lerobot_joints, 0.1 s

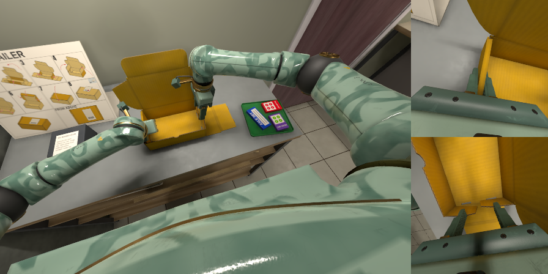R joints 77 29 -83 91 105 -99 0, 501 -106 80, -1 11 -99, 100 2 0, 62. L joints 54 33 -77 108 46 -94 103, 513 124 32, 58 0 -81, 0 -100 0, 9. Torso joints 310. Base. Camera 138 -19 546, 45 -14 -88, -30 -96 0
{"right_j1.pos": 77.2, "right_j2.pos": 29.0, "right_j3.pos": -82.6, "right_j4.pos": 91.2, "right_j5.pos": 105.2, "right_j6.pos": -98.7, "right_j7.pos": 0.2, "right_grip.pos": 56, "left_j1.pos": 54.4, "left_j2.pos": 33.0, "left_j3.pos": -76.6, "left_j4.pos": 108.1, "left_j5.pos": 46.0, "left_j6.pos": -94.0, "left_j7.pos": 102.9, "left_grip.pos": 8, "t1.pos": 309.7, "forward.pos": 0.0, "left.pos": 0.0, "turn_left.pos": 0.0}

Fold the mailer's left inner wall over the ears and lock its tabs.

{"right_j1.pos": 76.6, "right_j2.pos": 28.7, "right_j3.pos": -82.7, "right_j4.pos": 90.3, "right_j5.pos": 104.9, "right_j6.pos": -98.4, "right_j7.pos": -0.4, "right_grip.pos": 57, "left_j1.pos": 54.4, "left_j2.pos": 32.9, "left_j3.pos": -76.5, "left_j4.pos": 107.9, "left_j5.pos": 46.1, "left_j6.pos": -94.3, "left_j7.pos": 103.3, "left_grip.pos": 0, "t1.pos": 309.4, "forward.pos": 0.0, "left.pos": 0.1, "turn_left.pos": 0.0}
